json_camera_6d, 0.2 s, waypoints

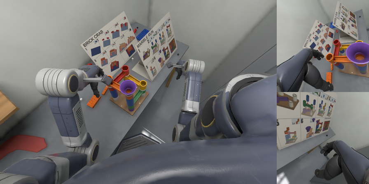R 253 -120 773, 0 45 90, 17 -88 44, 52, tips 15 13 125, 24 80 126, 6 80 126, -10 40 66, -22 40 59. L -170 -34 521, 2 44 90, 2 90 -44, 88, tips 15 5 124, 24 -98 125, 7 -98 125, -10 -41 65, -21 -40 59. Base. Camera 785, 0 -45 -90
{"right": {"position": [0.253, -0.120, 0.773], "rotation": [-0.986, -0.147, 0.074, 0.165, -0.883, 0.439], "gripper": 0.052, "thumb": [0.015, 0.013, 0.125], "index": [0.024, 0.080, 0.126], "middle": [0.006, 0.080, 0.126], "ring": [-0.010, 0.040, 0.066], "little": [-0.022, 0.040, 0.059]}, "left": {"position": [-0.170, -0.034, 0.521], "rotation": [1.000, -0.028, -0.009, 0.021, 0.898, -0.439], "gripper": 0.088, "thumb": [0.015, 0.005, 0.124], "index": [0.024, -0.098, 0.125], "middle": [0.007, -0.098, 0.125], "ring": [-0.010, -0.041, 0.065], "little": [-0.021, -0.040, 0.059]}, "base": [0.000, 0.000, 0.000]}

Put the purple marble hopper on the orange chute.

{"right": {"position": [0.253, -0.120, 0.774], "rotation": [-0.986, -0.148, 0.074, 0.166, -0.883, 0.439], "gripper": 0.053, "thumb": [0.015, 0.012, 0.125], "index": [0.024, 0.081, 0.126], "middle": [0.006, 0.080, 0.126], "ring": [-0.010, 0.041, 0.065], "little": [-0.021, 0.040, 0.059]}, "left": {"position": [-0.227, -0.025, 0.540], "rotation": [1.000, -0.024, -0.001, 0.021, 0.894, -0.447], "gripper": 0.088, "thumb": [0.015, 0.005, 0.124], "index": [0.024, -0.098, 0.125], "middle": [0.007, -0.098, 0.125], "ring": [-0.010, -0.041, 0.066], "little": [-0.022, -0.040, 0.058]}, "base": [0.000, 0.000, 0.000]}
